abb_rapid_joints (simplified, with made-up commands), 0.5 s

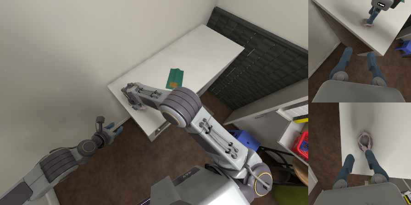R joints 119 -19 13 69 3 -48 -18, 470 -43 1002, 0 0 -100, 62 -79 0, 27. L joints 109 53 69 130 42 12 113, 382 102 1068, 41 -50 -76, -77 -64 0, 35. Torso joints 577. Base. Head -27 67. Camera 212 -27 1596, 35 -18 -92, -46 -89 0
T_ROB_R: MoveAbsJ [118.8,-19.2,12.7,69.1,3.3,-47.9,-17.7], v10, fine, tool0;
T_ROB_R: g_MoveTo 27.1;
T_ROB_L: MoveAbsJ [108.9,52.8,69.2,129.7,41.9,11.7,113.1], v10, fine, tool0;
T_ROB_L: g_MoveTo 34.7;
Set_torso [576.6];
Set_base [0.0,0.0,0.0];
Set_head [-27.5,66.6];

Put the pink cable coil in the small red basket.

T_ROB_R: MoveAbsJ [105.3,-21.3,8.6,58.1,4.1,-46.1,-18.8], v150, fine, tool0;
Set_base [-0.2,0.0,0.0];
